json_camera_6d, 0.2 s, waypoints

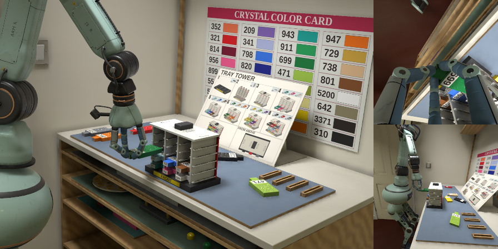R -165 83 1306, 3 94 34, 69 -27 68, 13, tips 0 -9 141, 17 6 145, -17 6 145. Base. Camera 527, 5 -96 -26
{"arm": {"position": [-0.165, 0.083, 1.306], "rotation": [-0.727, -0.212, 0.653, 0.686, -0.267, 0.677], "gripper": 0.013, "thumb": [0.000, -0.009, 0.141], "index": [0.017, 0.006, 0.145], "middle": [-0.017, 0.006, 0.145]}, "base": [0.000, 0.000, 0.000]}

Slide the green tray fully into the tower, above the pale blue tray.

{"arm": {"position": [-0.159, 0.083, 1.307], "rotation": [-0.728, -0.211, 0.653, 0.685, -0.268, 0.677], "gripper": 0.000, "thumb": [0.000, -0.002, 0.138], "index": [-0.011, -0.001, 0.129], "middle": [0.010, -0.002, 0.129]}, "base": [0.000, 0.000, 0.000]}
